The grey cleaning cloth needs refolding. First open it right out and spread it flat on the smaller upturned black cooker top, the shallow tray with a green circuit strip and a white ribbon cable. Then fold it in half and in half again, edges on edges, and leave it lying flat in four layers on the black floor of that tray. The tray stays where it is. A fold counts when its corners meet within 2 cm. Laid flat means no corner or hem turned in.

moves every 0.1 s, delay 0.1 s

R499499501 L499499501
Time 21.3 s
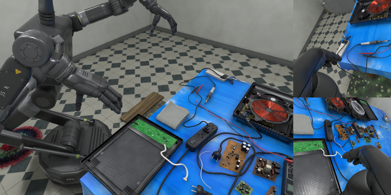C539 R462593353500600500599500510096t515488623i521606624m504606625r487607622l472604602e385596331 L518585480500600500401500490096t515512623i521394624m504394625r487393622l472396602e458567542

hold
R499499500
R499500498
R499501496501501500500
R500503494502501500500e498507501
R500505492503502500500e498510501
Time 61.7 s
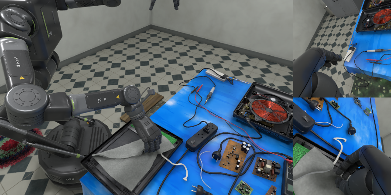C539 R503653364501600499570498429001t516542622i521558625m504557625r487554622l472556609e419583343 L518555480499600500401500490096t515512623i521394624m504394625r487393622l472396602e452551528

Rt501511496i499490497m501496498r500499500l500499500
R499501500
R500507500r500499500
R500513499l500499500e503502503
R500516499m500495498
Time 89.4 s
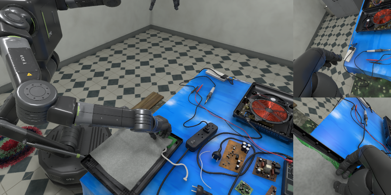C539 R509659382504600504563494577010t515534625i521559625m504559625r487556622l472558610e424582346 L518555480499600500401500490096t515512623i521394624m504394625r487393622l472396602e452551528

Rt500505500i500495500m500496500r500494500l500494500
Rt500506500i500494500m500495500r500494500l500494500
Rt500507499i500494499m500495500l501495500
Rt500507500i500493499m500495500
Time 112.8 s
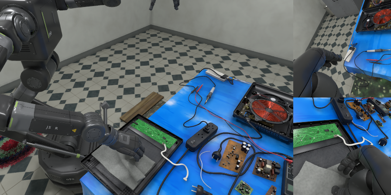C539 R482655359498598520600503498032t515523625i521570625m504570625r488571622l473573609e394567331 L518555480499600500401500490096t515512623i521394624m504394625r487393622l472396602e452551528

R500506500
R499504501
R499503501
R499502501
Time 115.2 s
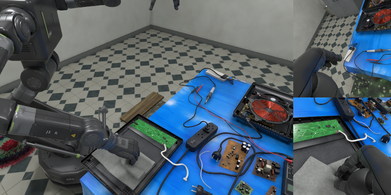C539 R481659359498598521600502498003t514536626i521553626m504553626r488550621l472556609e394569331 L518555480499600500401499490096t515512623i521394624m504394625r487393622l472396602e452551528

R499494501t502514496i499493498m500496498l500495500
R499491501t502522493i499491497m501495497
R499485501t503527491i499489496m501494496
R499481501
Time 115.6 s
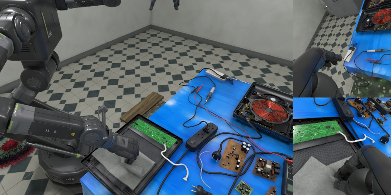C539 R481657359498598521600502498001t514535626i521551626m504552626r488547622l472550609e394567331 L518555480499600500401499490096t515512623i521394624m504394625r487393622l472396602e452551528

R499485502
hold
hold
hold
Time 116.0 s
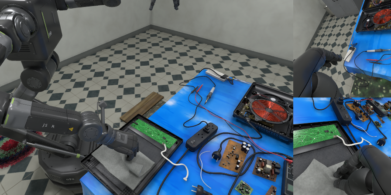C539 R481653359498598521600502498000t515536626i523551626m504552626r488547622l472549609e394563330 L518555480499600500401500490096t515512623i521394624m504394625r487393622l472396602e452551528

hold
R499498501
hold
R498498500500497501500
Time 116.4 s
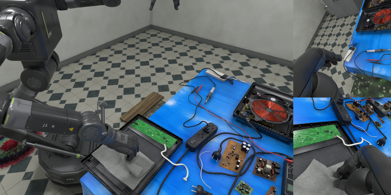C539 R481653359498598521600502498000t515536626i523551626m504552626r488547622l472549609e394563330 L518555480499600500401499490096t515512623i521394624m504394625r487393622l472396602e452551528

R495497499501492503500
R492496498503486505500
R491495498504483505500
R491495499504481504500
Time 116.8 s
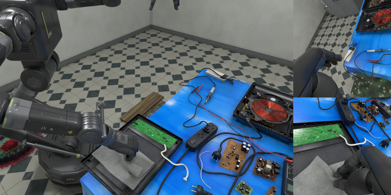C539 R479652358493597522600506507000t515536626i523551626m504552626r488547622l472549609e394562330 L518555480499600500401500490096t515512623i521394624m504394625r487393622l472396602e452551528

R489496500503481502500
R488497500503481499500
R487498499502481497500
R487500497501481495500
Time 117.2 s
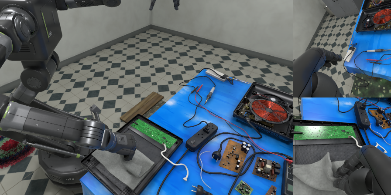C539 R475651358485596524595508531000t516536626i523551626m504551626r488547622l472549609e394563330 L518555480499600500401499490096t515512623i521394624m504394625r487393622l472396602e452551528

R487501497501481495500
R487502497502481494500
R488502498503482493500
R489503498504483491500
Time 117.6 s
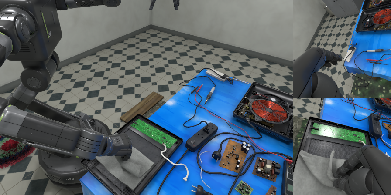C539 R471652356485596522585501553000t516537626i523551626m504551626r488547622l472549609e394564330 L518555480499600500401500490096t515512623i521394624m504394625r487393622l472396602e452551528

R489504497504483490500
R490504496505483489500
R490505497505484489500e499516502
R491505498504486491500
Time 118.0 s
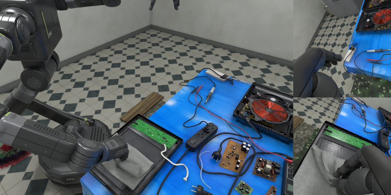C539 R467653355492597525570488570000t516537626i523551626m504551626r488547622l472549609e393567330 L518555480499600500401499490096t515512623i521394624m504394625r487393622l472396602e452551528

R494503499502491494500
R497500500501496498500
hold
hold
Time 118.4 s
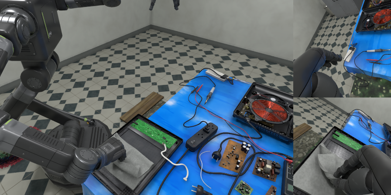C539 R466655354497596528559479578000t516537626i523551626m504551626r488547622l472549609e392571331 L518555480499600500401499490096t515512623i521394624m504394625r487393622l472396602e452551528

hold
R499500500t500520493i497492497m500497498r500503500l500502500
Rt499506497i499506501m500506500r500506499l499510501
R500499501499500501500t499493499i499513500m500511500r500517500l499517501
R500497501t500488499i499514499m500512499r500520501l500518500
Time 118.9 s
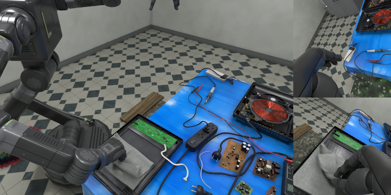C539 R465655354497596528559479578000t515538626i522553627m504553626r488550622l472552610e393572331 L518555480499600500401500490096t515512623i521394624m504394625r487393622l472396602e452551528

R500495501498500501500t500485499i499514498m500513499r500513500l501511499
R500493501498500501500t500493500i499506499m500507500r500506500l501505499
R501490501497500502500
R503484502494500505500
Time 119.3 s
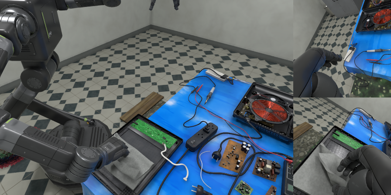C539 R466654354495596526560482578028t515525624i521569625m504568625r487567622l472569609e393571331 L518555480499600500401500490096t515512623i521394624m504394625r487393622l472396602e452551528

R506478501492501508500m500499500
R510478501491503509500
R513482499491507509500
R516489498491511508500
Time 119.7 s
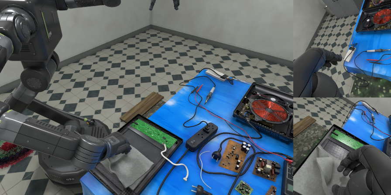C539 R468648354487598518562494578027t515526625i521568625m504567625r487568622l472570609e394566330 L518555480499600500401500490096t515512623i521394624m504394625r487393622l472396602e452551528

R518494496491515508500
R519497495491516507500
R520498494491517507500
R519499494491517507500
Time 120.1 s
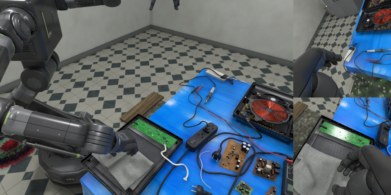C539 R474646352479597509574510567027t515526625i521568625m504567625r487568622l472570609e397569331 L518555480499600500401500490096t515512623i521394624m504394625r487393622l472396602e452551528

R518500494491517508500
R515500493493518505500
R511501493494519502500
R508502493495519500500
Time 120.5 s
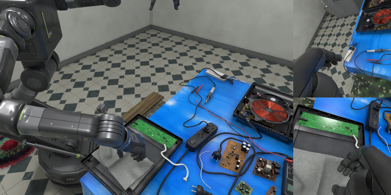C539 R481646349471596505585524547027t515526625i521568625m504567625r487568622l472570609e401574333 L518555480499600500401500490096t515512623i521394624m504394625r487393622l472396602e452551528

R506503492495519500500
R506504492496520500500
R506505492496520499500
R506505492495520499500
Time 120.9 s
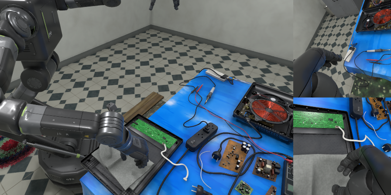C539 R484647346472596506594526523027t515526625i521568625m504567625r487568622l472570609e401574333 L518555480500600500401500490096t515512623i521394624m504394625r487393622l472396602e452551528

R505504492495518499500
R503502495497512499500
hold
R499499501500501500500
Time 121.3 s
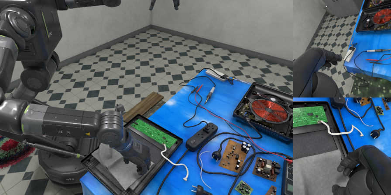C539 R487650343474596507597526499027t515526625i521568625m504567625r487568622l472570609e401574333 L518555480499600500401499490096t515512623i521394624m504394625r487393622l472396602e452551528

hold
hold
R498500498498508498500t500497499i500503500m500503500r500503500l500503500
R497503495496515497500
R496504494495520495500t500498500
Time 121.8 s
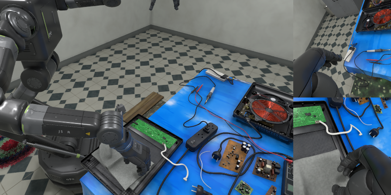C539 R487650343475597508597525496028t515525625i521568625m504568625r487569622l472570609e401574333 L518555480499600500401499490096t515512623i521394624m504394625r487393622l472396602e452551528

R496504494496520495500
R497504494496520495500
R497504494496520495500
R497504494495521495500
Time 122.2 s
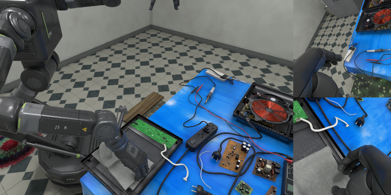C539 R486652340483598508593519470032t515523624i521571625m504570625r487571622l472572609e398571332 L518555480499600500401500490096t515512623i521394624m504394625r487393622l472396602e452551528

R496504494495521495500
R496505495496521495500
R497505495497521496500
R497506495497521497500
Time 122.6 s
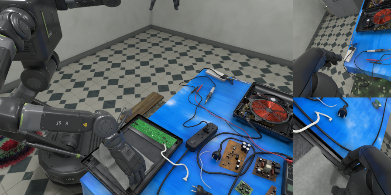C539 R485654338491599506583511445032t515523624i521571625m504570625r487571622l472572609e398572332 L518555480499600500401499490096t515512623i521394624m504394625r487393622l472396602e452551528

R497505496497520497500
R498503498498513498500
R498501500499506499500
hold
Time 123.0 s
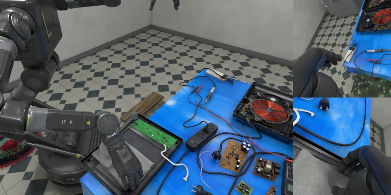C539 R485657336496600504567506426032t515523624i521571625m504570625r487571622l472572609e398577333 L518555480499600500401499490096t515512623i521394624m504394625r487393622l472396602e452551528

hold
hold
R500502501498496498500
R500505502497492496500
R500507502497492496500e499497499
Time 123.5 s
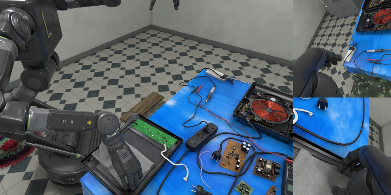C539 R485657336496600503567505426032t515523624i521571625m504570625r487571622l472572609e398577333 L518555480499600500401500490096t515512623i521394624m504394625r487393622l472396602e452551528

R499505501
R500503500499498499500
R499503500
hold
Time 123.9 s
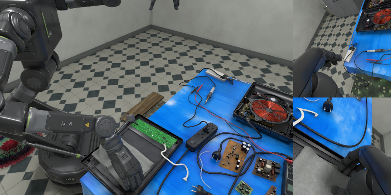C539 R485660336500600500573500431032t515523624i521571625m504570625r487571622l472572609e398576333 L518555480499600500401500490096t515512623i521394624m504394625r487393622l472396602e452551528

hold
hold
R498498501t500504500i500499500m500497500r500496500l500497500
R498499502t500506500i500496500m500495500r500494500l500495500
R498499502l501495500
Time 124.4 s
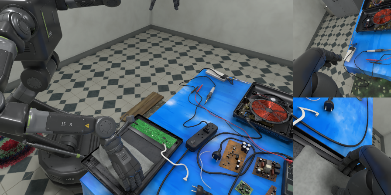C539 R485660336500600500573500432031t515524625i521570625m504570625r487570622l472572609e398577333 L518555480499600500401499490096t515512623i521394624m504394625r487393622l472396602e452551528

R498499502t500505500i500496500m500495500r500494500l501494500
R498499502t500505500i500496500m500495500r500494500l500495500
R497499502i500496500m500495500r500494500l500495500
Rt500505500i500496500m500495500r500494499l500495500
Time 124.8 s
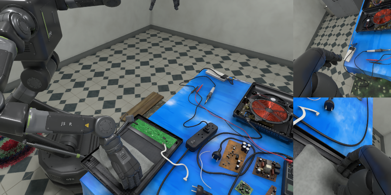C539 R484661336500600500573500432019t515530625i521566625m504563625r487562622l473565609e398576333 L518555480499600500401499490096t515512623i521394624m504394625r487393622l472396602e452551528

R498498502t500505500i500496500m500495500r500494500l500494500
R498498502t500505500i500496500m500495500r500494500l500495500
R498497502t500506499i500496500m500495500r500495500l500494500
R498497502t500507499i500495500m500494500r500494500l500494500
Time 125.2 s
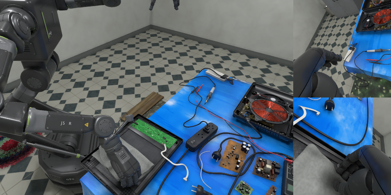C539 R484661337500600500573500432010t515534625i521561625m504558626r487555622l472558609e398576333 L518555480499600500401500490096t515512623i521394624m504394625r487393622l472396602e452551528

R498497502t500507499i500495500m500494499r500494500l500494500
R499497502i500494500m500493499l500494500
R499496501t500504500i500494500m500493499
R499494501t500502499i500492499m501493499
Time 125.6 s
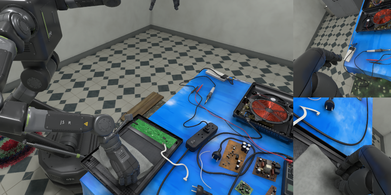C539 R483660337500600500573500432004t515537625i521558626m503554626r487548622l472551610e397575333 L518555480499600500401499490096t515512623i521394624m504394625r487393622l472396602e452551528

R499491501i500492498
R499486501t500506498i500493498m501496498
R499483501t500515496m500495497
R499487501t501521494i499492497m500494497
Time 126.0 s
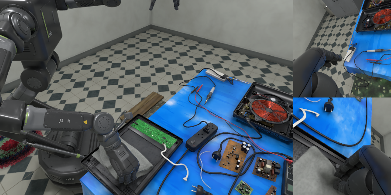C539 R483658337500600500573500432003t515534626i521553626m504550627r487548622l472548610e397574332 L518555480499600500401499490096t515512623i521394624m504394625r487393622l472396602e452551528

Rt502525492i499489496m501492496
hold
hold
Rt501524491i498488495
hold
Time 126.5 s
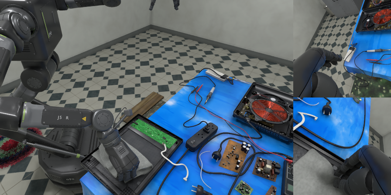C539 R483655337500600500573500432000t516537626i522553626m504551627r487548622l472548610e397572332 L518555480499600500401499490096t515512623i521394624m504394625r487393622l472396602e452551528

R499500501500499500500
R498504503500498500500
R497509504500497500500
R497510504500497500500
R498509503
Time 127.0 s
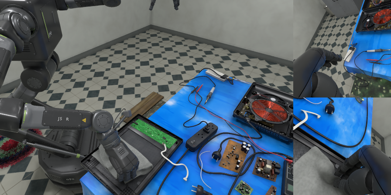C539 R483657338500600500575500434001t516537626i522554626m504551627r487548622l472548610e397572332 L518555480499600500401500490096t515512623i521394624m504394625r487393622l472396602e452551528

R499507503
R499505503
R499502502
hold
